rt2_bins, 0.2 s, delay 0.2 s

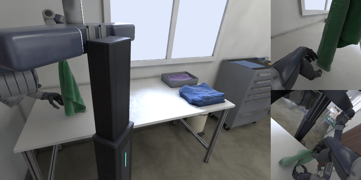R 380 -186 1247, -1 -1 -100, -81 59 0, 0, tips 18 43 124, 24 56 125, 4 50 127, -12 47 122, -28 49 109. L 430 -153 900, -64 -8 -76, -11 99 -1, 42, tips 15 -18 124, 21 -75 125, 4 -75 125, -13 -76 121, -28 -78 109. Base. Camera -403 416 1491, 37 -81 -46, -90 -44 4

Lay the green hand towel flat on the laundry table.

0 128 128 128 128 128 128 255 128 128 128 128 128 128 128 128 128 128 128 128 128 128 128 121 129 122 128 128 128 143 128 128 128 128 128 128 128 128 128 128 128 128 128 128 128 128 128 128
